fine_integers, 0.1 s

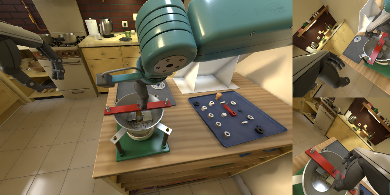R 422 29 1067, -2 3 -100, 97 23 -2, 21, tips 17 22 106, 17 72 108, 6 43 74. L 382 245 1163, 0 -1 -100, -99 14 0, 35, tips 15 -22 124, 24 -72 125, 6 -72 125. Base. Camera 180 3 1299, 74 2 -67, 3 -100 0
42216,2865,106658,-19259,-24402,-106,2097,1672,2168,10633,1664,7191,10754,632,4337,7382,38245,24459,116309,20637,-23661,97,3544,1501,-2177,12404,2376,-7222,12501,647,-7220,12515,0,0,0

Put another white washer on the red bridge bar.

42203,2832,108951,-19263,-24404,-74,2065,1664,2162,10636,1655,7181,10756,634,4342,7394,38241,24445,116318,20634,-23666,98,3544,1515,-2153,12406,2373,-7227,12499,645,-7251,12508,0,-18,1
